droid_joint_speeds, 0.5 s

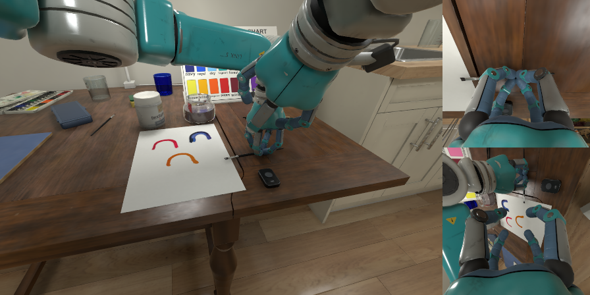R joints 88 26 -86 113 41 -69 -50, 440 59 165, 57 36 -74, -82 32 -47, 46, tips 0 -29 123, 30 0 123, 0 30 123, -30 0 123. L joints 72 10 -65 41 -112 80 31, 566 67 9, 2 0 -100, 98 -21 1, 4, tips 0 8 120, 9 0 120, 0 -10 120, -8 0 120. Torso joints 421. Base. Head 20 33. Camera 161 30 273, 79 28 -54, 34 -94 0

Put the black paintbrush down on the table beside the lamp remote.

[0.00, 0.00, 0.00, 0.00, 0.00, 0.00, 0.00, 0.64, 0.000, 0.000, 0.000, 0.000, 0.000, 0.000, 0.000, 0.000, 0.000, 0.000, 0.000, 0.000, 0.02, 0.04, 0.01, 0.08, 0.01, 0.05, 0.04, 0.81, 0.000, 0.031, 0.009, 0.038, 0.000, 0.013, 0.000, -0.034, 0.013, -0.039, 0.000, 0.013, 0.000, 0.000, 0.000, 0.000, 0.00, 0.00]
